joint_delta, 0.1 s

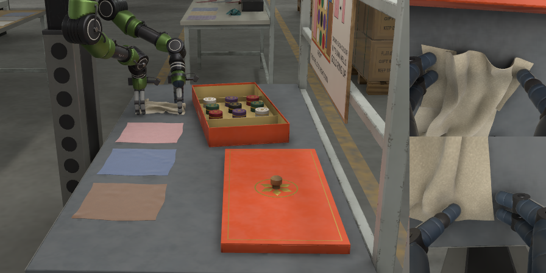R joints -71 -22 90 29 -36 134, 140 39 817, 1 0 -100, 13 -99 0, 41, tips 0 -29 146, 12 29 147, -12 29 147. L joints -19 -21 90 42 -54 100, 290 85 816, 1 1 -100, 20 -98 -1, 95, tips 0 56 145, 12 -56 147, -12 -56 146. Torso joints 820. Base. Camera 672 -2089 1480, -12 93 -34, 99 12 -2

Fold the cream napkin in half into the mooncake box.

R498502496498500502496t500504500i500495500m500494500 L502501496503501496510t500511500i500492500m500492500 B500500500
